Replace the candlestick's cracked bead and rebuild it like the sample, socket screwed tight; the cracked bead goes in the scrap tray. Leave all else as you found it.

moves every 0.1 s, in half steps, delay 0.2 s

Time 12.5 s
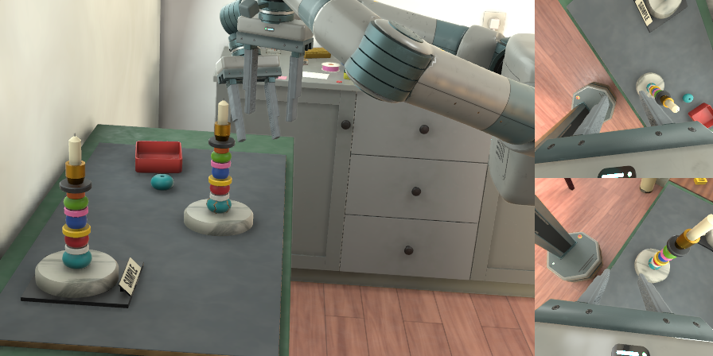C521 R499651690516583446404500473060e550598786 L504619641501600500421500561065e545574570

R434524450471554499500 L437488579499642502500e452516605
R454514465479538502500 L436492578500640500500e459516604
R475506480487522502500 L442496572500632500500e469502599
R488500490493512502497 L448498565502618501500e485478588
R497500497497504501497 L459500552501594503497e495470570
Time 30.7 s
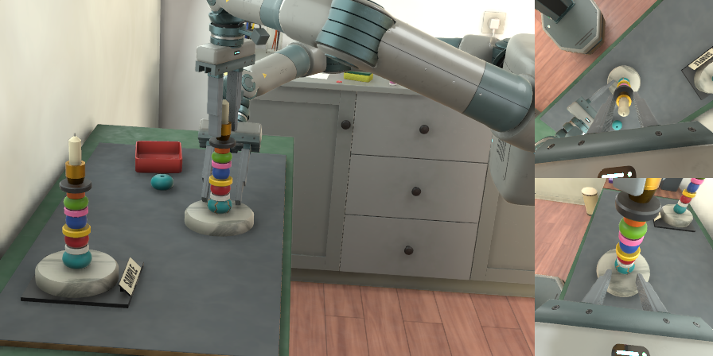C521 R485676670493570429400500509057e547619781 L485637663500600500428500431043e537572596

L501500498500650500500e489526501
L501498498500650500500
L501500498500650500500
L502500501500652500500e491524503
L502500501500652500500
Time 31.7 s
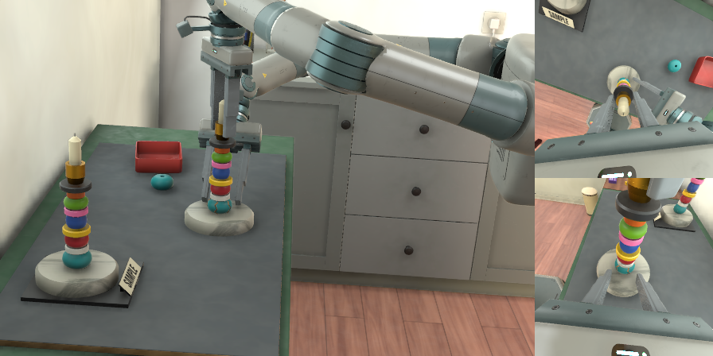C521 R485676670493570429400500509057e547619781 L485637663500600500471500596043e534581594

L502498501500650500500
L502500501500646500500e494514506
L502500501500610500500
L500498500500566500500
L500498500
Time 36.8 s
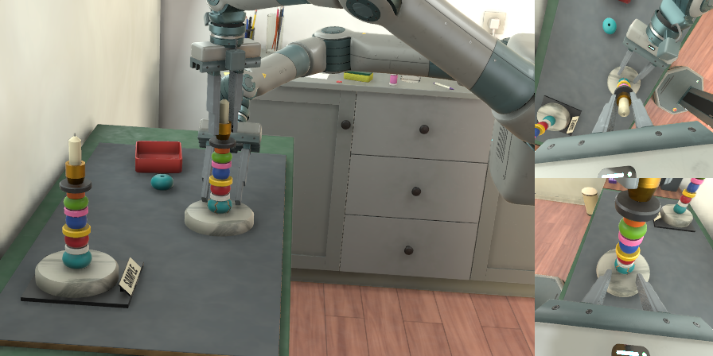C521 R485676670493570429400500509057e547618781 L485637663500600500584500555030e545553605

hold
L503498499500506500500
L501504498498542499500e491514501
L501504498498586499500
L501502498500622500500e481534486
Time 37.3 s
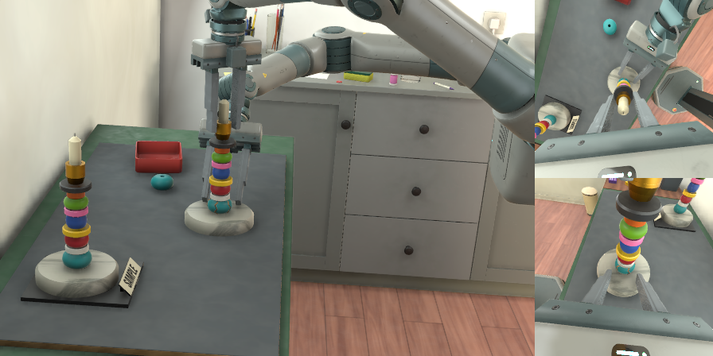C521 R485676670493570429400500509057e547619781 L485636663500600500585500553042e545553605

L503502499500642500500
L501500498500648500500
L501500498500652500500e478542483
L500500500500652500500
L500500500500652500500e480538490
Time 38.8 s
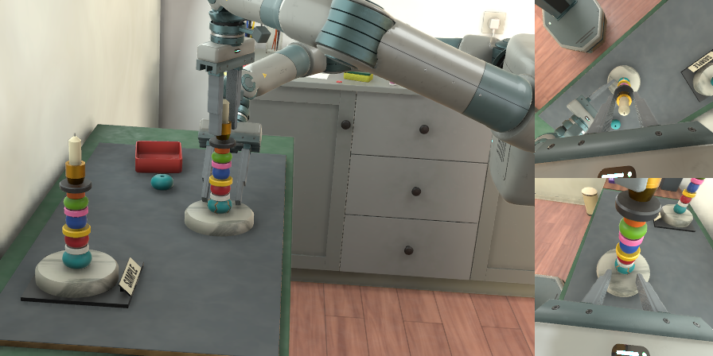C521 R485676670493570429400500509057e547619781 L485637663500600500431500428042e537572596

L501500498500652500500
L500500500499654502500
L500500500499654502500e488526505
L500500500499652502500
L502500501500652500500e492520504
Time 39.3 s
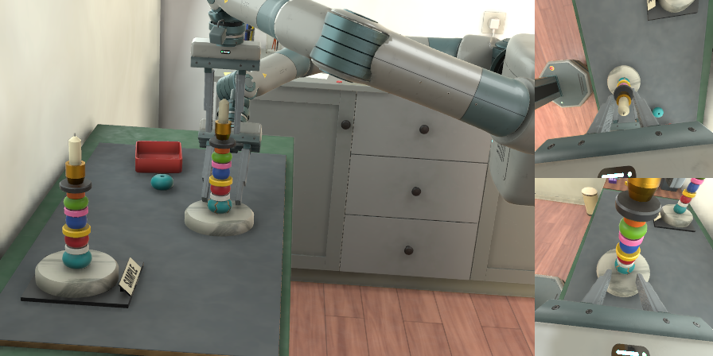C521 R485676670493570429400500509057e547619781 L485637663500600500403500523042e535577595

L503500499498652499500
L503500499500652500500
L500500500500652500500e492522504
L501500498500652500500
L500500500500652500500
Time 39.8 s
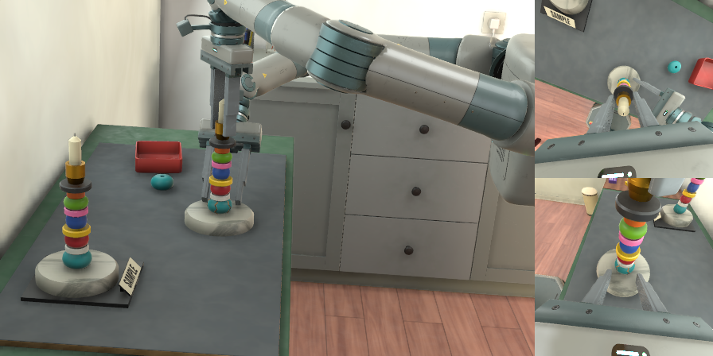C521 R485676670493570429400500509057e547619781 L485637663500600500470500595042e534582595

L502500501500654500500e494516505
L502500501500648500500
L502500501500612500500
L502500501500566500500
hold
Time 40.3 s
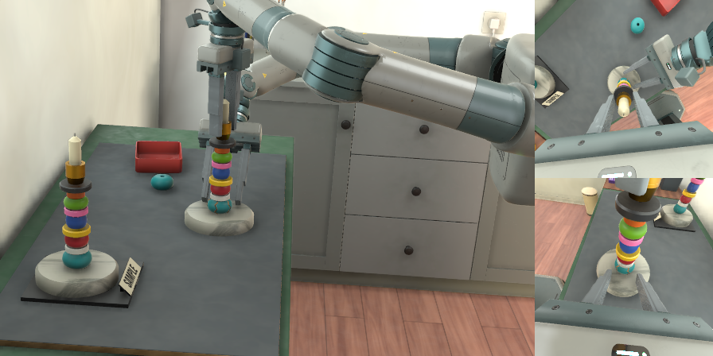C521 R485676670493570429400500509057e547619781 L485637663500600500565500576042e533584595

hold
L501498498
hold
hold
hold
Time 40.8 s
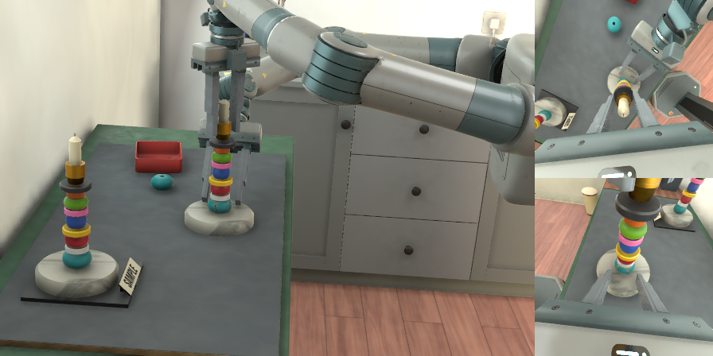C521 R485676670493570429400500509057e547619781 L485637663500600500579500561042e533585595

hold
L502500501500500500460
L502500501500500500460
L502500501500500500466
hold
L502500501500480500500
L502500501500436500500
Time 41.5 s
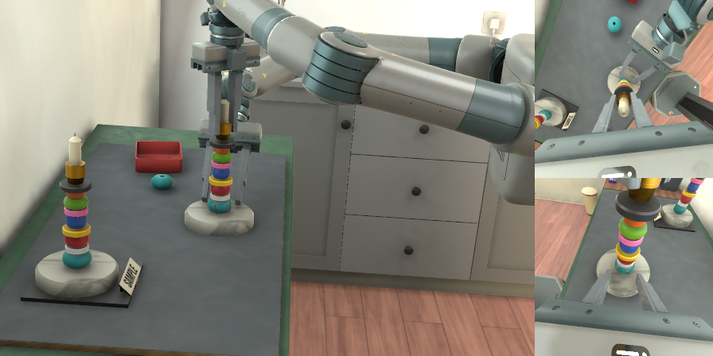C521 R485676670493570429400500509057e547619781 L485637663500600500579500561031e533585595

L502500501500394500500e500492506
L502500501500366500500
L502500501500354500500e505482504
L502500501500350500500
L502500501500348500500
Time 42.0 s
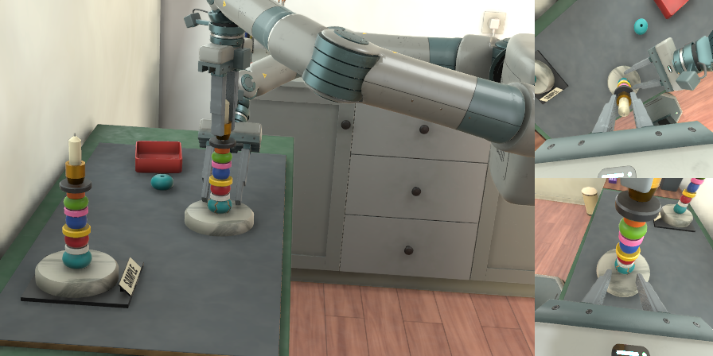C521 R485676670493570429400500509057e547619781 L485637663500600500526500597031e533583595

L502500501500348500500e505482506
L502500501500348500500
L502500501500348500500
L502500501500348500500e505482506
L502500501500348500500
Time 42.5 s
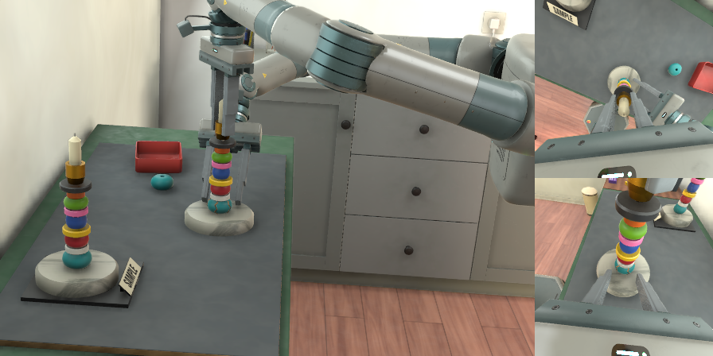C521 R485676670493570429400500509057e547619781 L485637663500600500431500572031e534579595

L502500501500348500500e506476508
L501500503500348500500
L501500503500348500500
L499500502500348500500e507478511
L499500502500348500500
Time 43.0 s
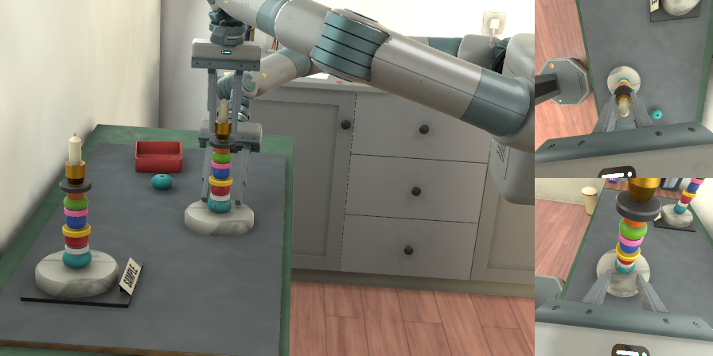C521 R485676670493570429400500509057e547619781 L485637663500600500402500478031e536575595

L499498502500348500500e508474513
L500498500500348500500
L500498500500348500500e510472514
L500498500500346500500
L500496500500346500500e512468516
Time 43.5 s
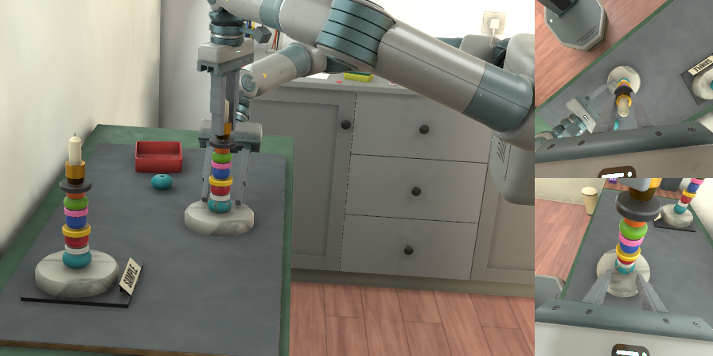C521 R485676670493570429400500509057e547619781 L485637663500600500469500405031e538569597

L500496500500348500500
L500496500500348500500
L500496500500348500500e512468521
L500496500500348500500
L500494500500348500500
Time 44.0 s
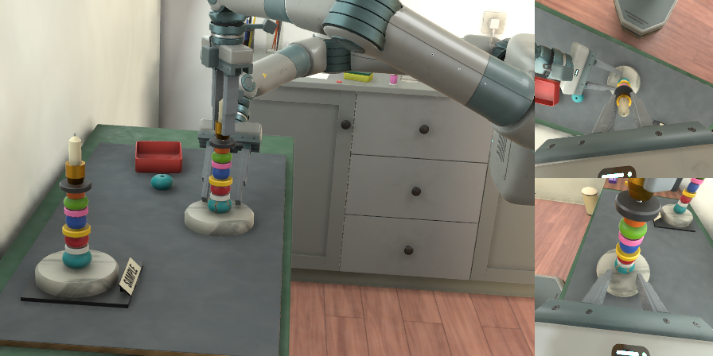C521 R485676670493570429400500509057e547619781 L485637663500600500566500425031e540563599

L500494500500348500500e514466528
L500494500500346500500
L500494500500346500500
L500494500500368500500e514470529
L500494500500412500500
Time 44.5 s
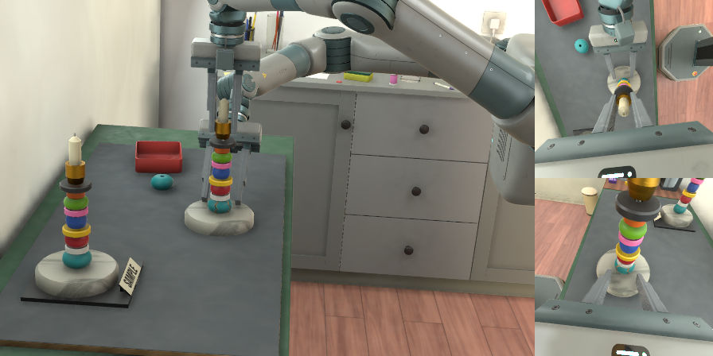C521 R485676670493570429400500509057e547619781 L485637663500600500598500518031e544556603

hold
hold
hold
hold
hold
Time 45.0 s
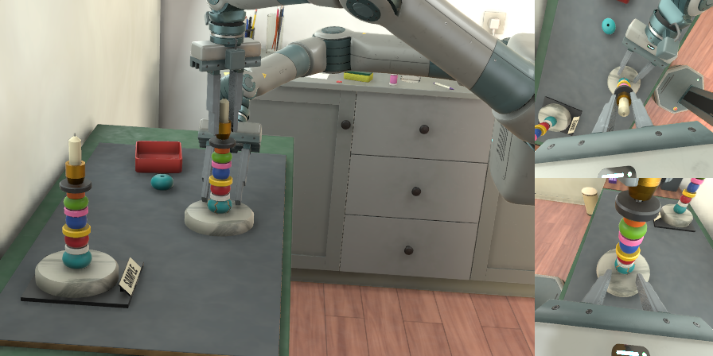C521 R485676670493570429400500509057e547618781 L485637663500600500584500554031e545553605

L502494501500500500512
hold
L503496499
hold
L501500498500522500500
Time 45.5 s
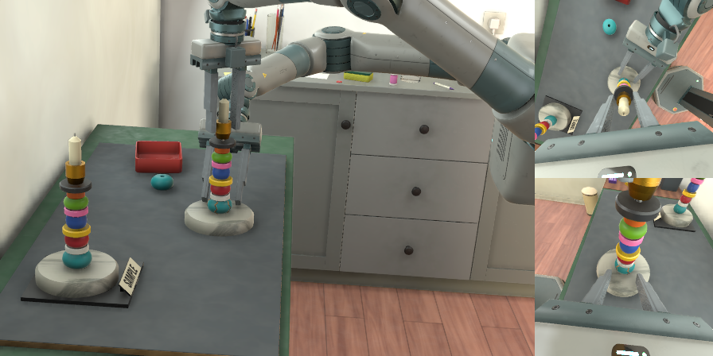C521 R485676670493570429400500509057e547618781 L485636663500600500584500554043e546552605

L501500498500564500500
L501500498500606500500e482534484
L503502499500634500500
L501500498500646500500e478540483
L503500499500650500500
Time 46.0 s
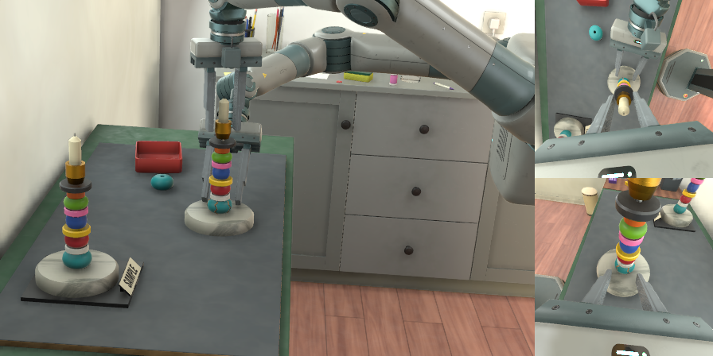C521 R485676670493570429400500509057e547619781 L485636663500600500599500512043e544556603

L500500500500652500500
L502500501500652500500e481540488
L501500498500652500500
L500500500500652500500e486534491
L503500499498652499500
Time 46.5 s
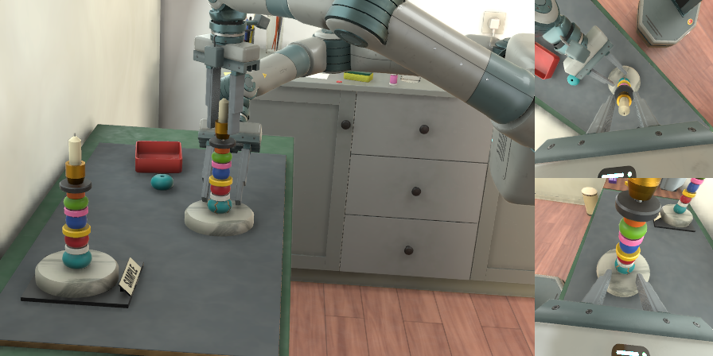C521 R485676670493570429400500509057e547619781 L485636663500600500562500422043e540563599

L500500500498652499500
L503500499500652500500e485534495
L500500500500652500500
L501500498500652500500
L502500501500652500500e487530500
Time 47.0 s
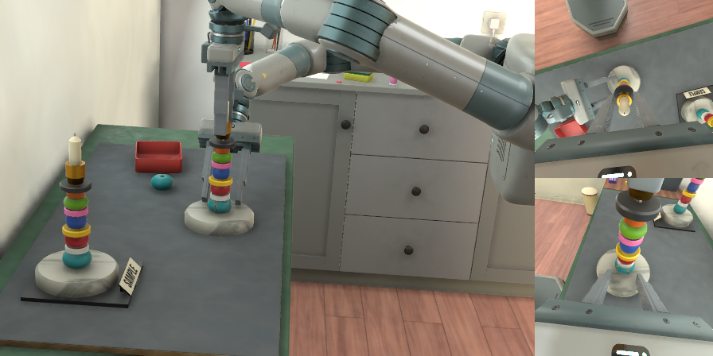C521 R485676670493570429400500509057e547619781 L485636663500600500464500407043e538569596

L502500501500652500500
L500500500500652500500
L503500499500652500500e489526501
L501500498500652500500
L501500498500652500500
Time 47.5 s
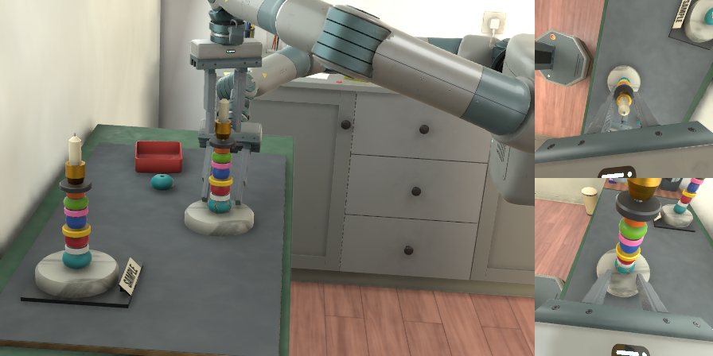C521 R485676670493570429400500509057e547619781 L485636663500600500402500483043e536575595

L502500501500652500500e491524503
L500500500499652502500
L502500501499652502500
L500500500500652500500e492522504
L503500499500652500500
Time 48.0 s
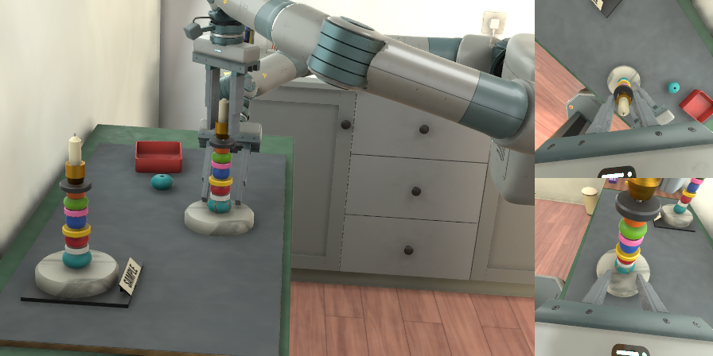C521 R485676670493570429400500509057e547619781 L485636663500600500434500576043e534580595

L501500498500652500500
L502500501500652500500e492522506
L500500500500652500500
L500500500500652500500e494516506
L500500500500632500500
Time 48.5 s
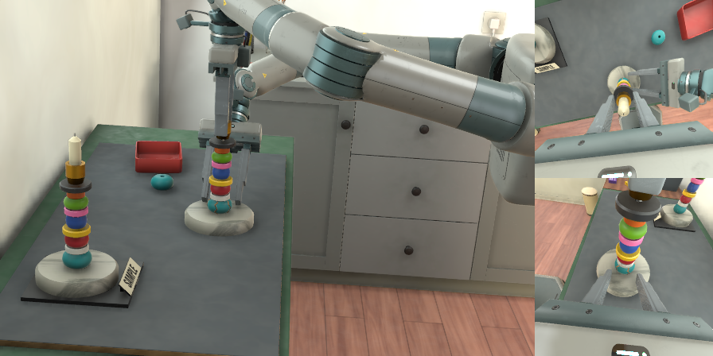C521 R485676670493570429400500509057e547619781 L485636663500600500531500595043e533584595

L502498501500588500500
hold
L503500499
hold
L501500498500502500500
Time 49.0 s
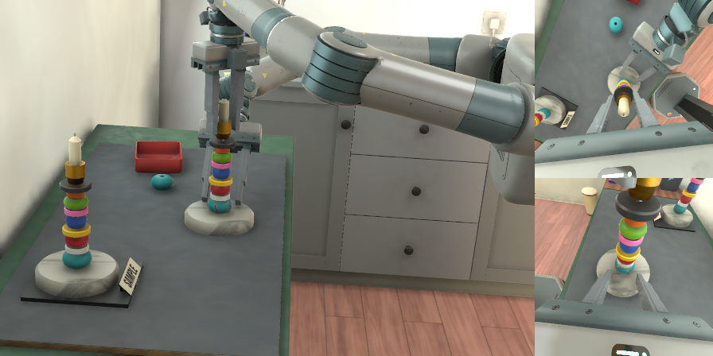C521 R485676670493570429400500509057e547619781 L485636663500600500578500562043e533585595

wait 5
L500500500
hold
hold
L502500501500500500460
L502500501500500500460
L502500501500500500463
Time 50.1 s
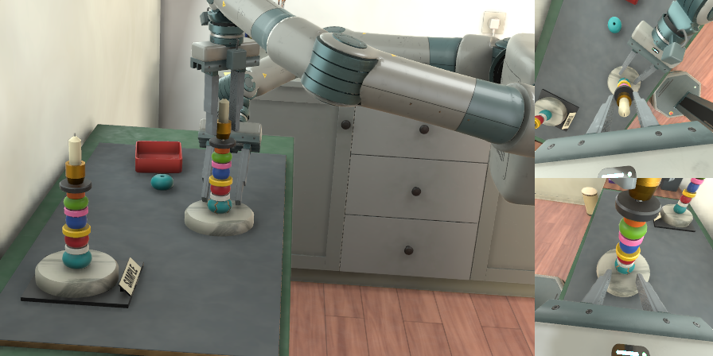C521 R485676670493570429400500509057e547619781 L484637663500600500579500561043e533585595

hold
L500500500500480500500
L500500500500436500500e501494504
L500500500500394500500
L500500500500366500500
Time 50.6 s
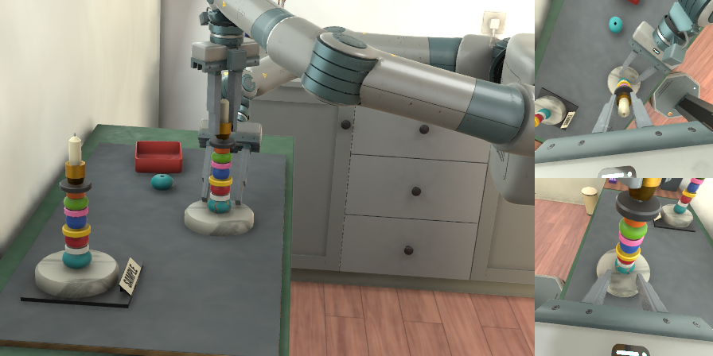C521 R485676670493570429400500509057e547619781 L484637663500600500572500569031e533585595

L502500501500354500500e503488505
L502500501500350500500
L502500501500348500500e505482504
L502500501500348500500
L502500501500348500500e505480506
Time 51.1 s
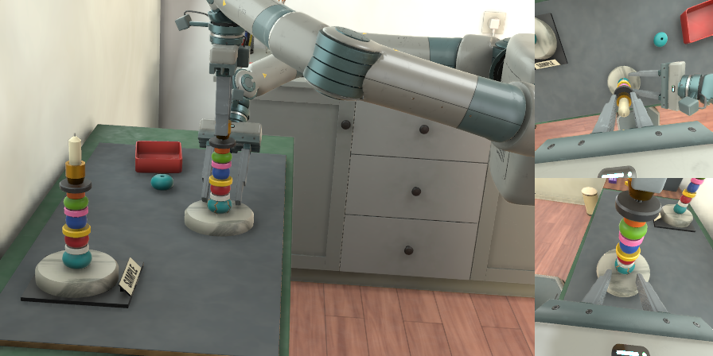C521 R485676670493570429400500509057e547619781 L484637663500600500486500599031e533582595

L501500503500348500500
L501500503500348500500e506478508
L501500503500348500500
L501500503500348500500
L501500503500348500500e506480508
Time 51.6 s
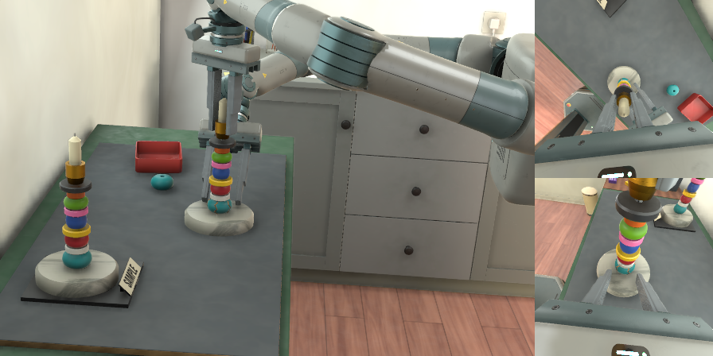C521 R485676670493570429400500509057e547619781 L485637663500600500408500538031e535578595

L499500502500348500500
L499500502500346500500e507474511
L499500502500346500500
L499498502499348502500
L499498502499348502500e508474513
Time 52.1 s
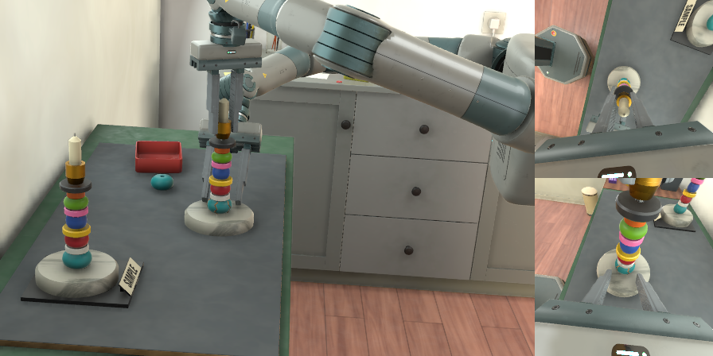C521 R485676670493570429400500509057e547619781 L485636663500600500420500440031e537573596

L499498502500348500500
L499498502500348500500e510472516
L499496502501348503500
L497496501501348503500e512468516
L497496501501348503500
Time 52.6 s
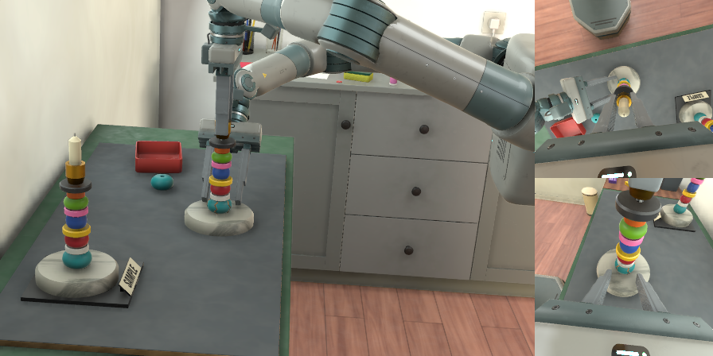C521 R485676670493570429400500509057e547619781 L485636663500600499510499400031e538568598

L498496499502348501500e513468519
L500496500499346502500
L500494500499346502500
L500494500499348502500e516466524
L500494500501348503500
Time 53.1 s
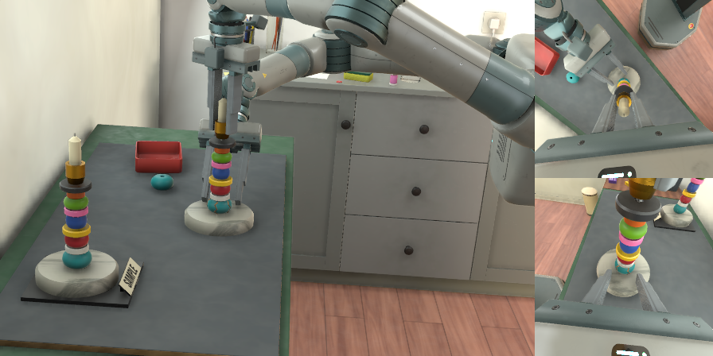C521 R485676670493570429400500509057e547619781 L485636663500600500591500458031e541561600

L500496500502348501500e516464528
L500496500500368500500
L501496498500412500500
hold
hold
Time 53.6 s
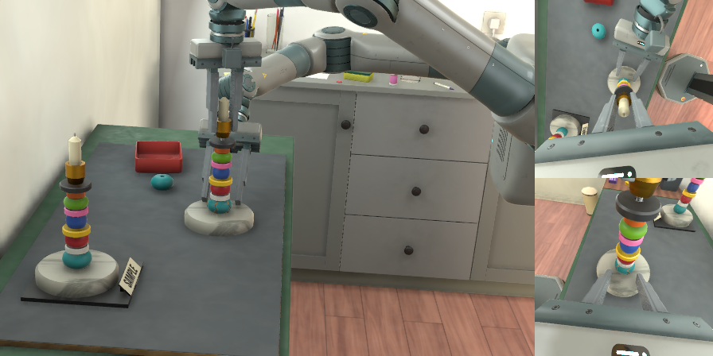C521 R485676670493570429400500509057e547619781 L484636663500600500590500543031e544555604

L503498499500494500500
hold
hold
hold
L500482500
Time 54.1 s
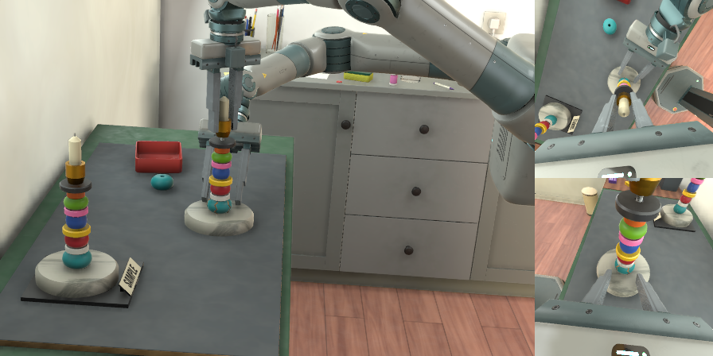C521 R485676670493570429400500509057e547619781 L485636663500600500584500554031e545553605

L497466495
L488454479500502500500
R504512501 L475452459500504500500
R505500506 L455470429500508500500
R505484512504500499503 L441498408500512500500e485532468
R504450520509500499500 L438542403500516500500e476550463
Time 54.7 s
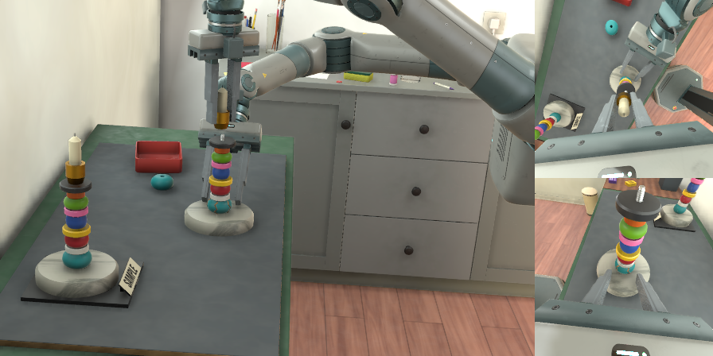C521 R485676671493570429400500509057e547619781 L482629660500600500585500553031e546553603

R505414525515500498504 L446580412500518500500e472562464
R505386525525500500500e495384482 L458608428499518502500e464580460
R509378519537500497504 L465624439499518502500e460594460
R507374513543500497500 L469632446499518502500e461598465
R503378503545500495500 L470638449499518502500e464596474
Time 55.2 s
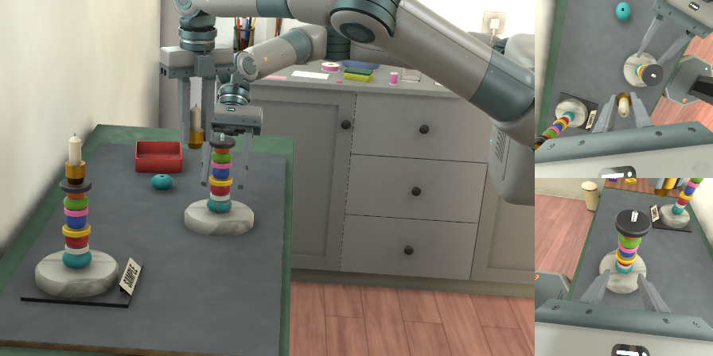C521 R486664674494576435400500509067e547603780 L471641643500600500590500544031e541565594

R501394484541500496500 L471638451500518500500e468596482
R500416460534500498500 L474636456500518500500e469602484
R498446439521500498500 L481624467500516500500e473600487
R497472430513500500503 L490608480499514502500
R498490441 L496578492
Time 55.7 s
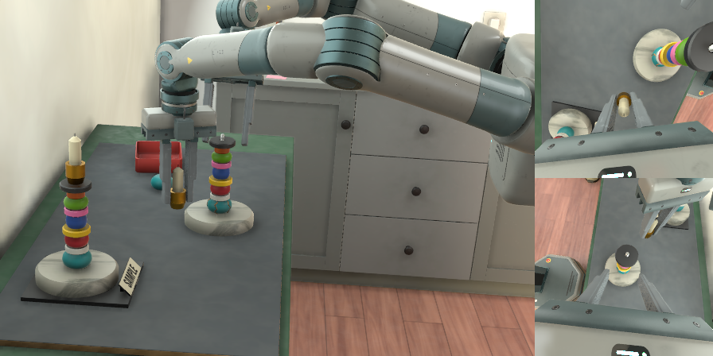C521 R485643672496591458400500509067e545581762 L465668634501600500595499532031e535583589

R499496458 L500550500
hold
R503498490 L504508501
hold
hold
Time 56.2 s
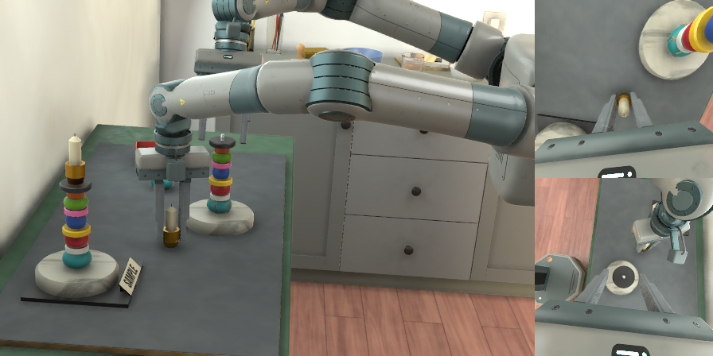C521 R485641662497592461400500509070e543580753 L463682632500600500596500527031e533590588

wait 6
R503498503
hold
hold
hold
R501498503500500500475 L502498501500502500527
